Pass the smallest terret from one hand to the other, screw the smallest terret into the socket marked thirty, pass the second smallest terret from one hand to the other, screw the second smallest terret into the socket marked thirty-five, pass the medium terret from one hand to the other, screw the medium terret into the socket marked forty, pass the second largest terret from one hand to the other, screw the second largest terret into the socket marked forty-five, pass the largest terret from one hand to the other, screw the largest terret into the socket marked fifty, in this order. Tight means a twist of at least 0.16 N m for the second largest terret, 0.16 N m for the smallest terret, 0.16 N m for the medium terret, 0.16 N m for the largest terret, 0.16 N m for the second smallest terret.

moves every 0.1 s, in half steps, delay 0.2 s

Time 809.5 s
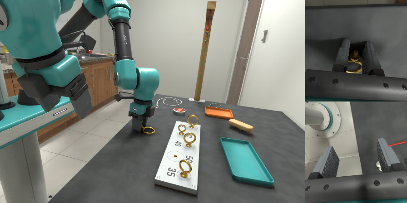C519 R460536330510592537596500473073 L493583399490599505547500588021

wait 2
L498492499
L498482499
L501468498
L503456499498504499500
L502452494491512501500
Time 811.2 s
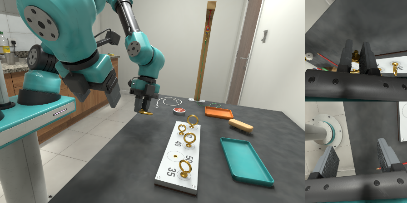C519 R474534346514584552596500473073 L494562390486593465590527535017

R556500568521502494500 L503472478459544478500
R546510561514502496500 L504474480463538478500
R532520550509500497500 L504478482467532479500
R520528542 L502484488474524483500
R512530533 L502490492483514488500
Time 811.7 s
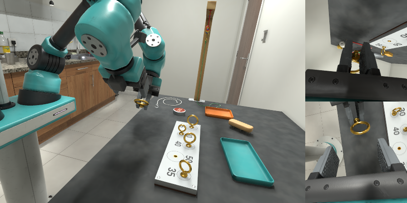C519 R490533366519573566596500473073 L495554384482578440598512486017

R507522523 L501494496491508495500
R505516512
R500506506 L500500500500500500500
R499502502
hold
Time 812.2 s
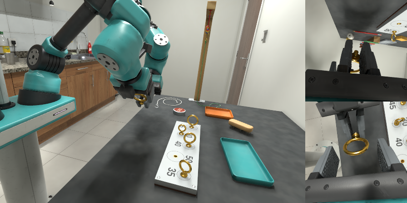C519 R493540374519571568596500473073 L496552382481570432596500473017

hold
R501502503500500500492
R503504505
R503508509501500498500
R505510512
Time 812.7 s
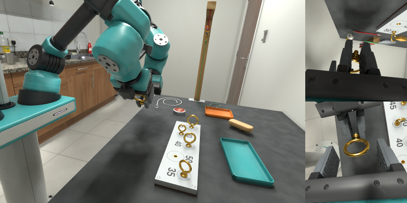C519 R493540374519571568596500473066 L496552382481570432596500473017

R505512512
R505510512
R503508509
R503504505
R501502503
